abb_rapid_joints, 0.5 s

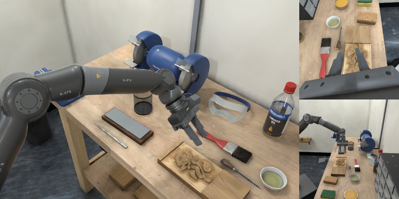R joints 30 42 -30 75 -29 58 -99, 407 -633 145, -43 -58 -70, -85 51 10, 37. Camera -214 -467 847, 76 0 -66, 0 -100 0
MoveAbsJ [30.1,42.0,-30.4,74.5,-28.9,57.6,-99.4], vmax, fine, tool0;
g_MoveTo 36.9;

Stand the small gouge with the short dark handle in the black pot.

MoveAbsJ [38.7,62.4,-32.3,51.2,-25.4,64.0,-88.1], vmax, fine, tool0;
